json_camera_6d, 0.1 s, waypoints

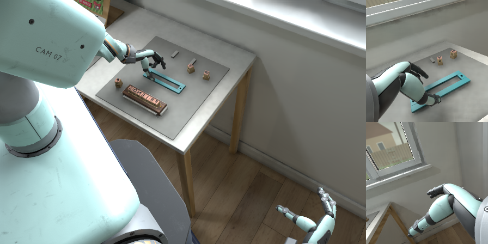R 257 171 670, -25 -48 84, 94 -34 8, 81, tips 13 -10 103, 18 89 104, 3 90 105. L -87 -174 1075, 46 70 55, -57 71 -42, 33, tips 13 -8 105, 13 -71 105, 5 -36 62. Base. Camera 832, -6 -55 -84
{"right": {"position": [0.257, 0.171, 0.670], "rotation": [-0.249, -0.809, -0.532, 0.936, -0.343, 0.083], "gripper": 0.081, "thumb": [0.013, -0.010, 0.103], "index": [0.018, 0.089, 0.104], "middle": [0.003, 0.090, 0.105]}, "left": {"position": [-0.087, -0.174, 1.075], "rotation": [0.681, 0.113, -0.723, -0.566, 0.708, -0.422], "gripper": 0.033, "thumb": [0.013, -0.008, 0.105], "index": [0.013, -0.071, 0.105], "middle": [0.005, -0.036, 0.062]}, "base": [0.000, 0.000, 0.000]}

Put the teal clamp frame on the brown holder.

{"right": {"position": [0.258, 0.171, 0.670], "rotation": [-0.249, -0.808, -0.533, 0.936, -0.343, 0.083], "gripper": 0.081, "thumb": [0.013, -0.010, 0.103], "index": [0.018, 0.089, 0.104], "middle": [0.003, 0.090, 0.105]}, "left": {"position": [-0.072, -0.156, 1.086], "rotation": [0.679, 0.113, -0.726, -0.567, 0.708, -0.421], "gripper": 0.033, "thumb": [0.013, -0.008, 0.105], "index": [0.013, -0.070, 0.105], "middle": [0.005, -0.036, 0.062]}, "base": [0.000, 0.000, 0.000]}
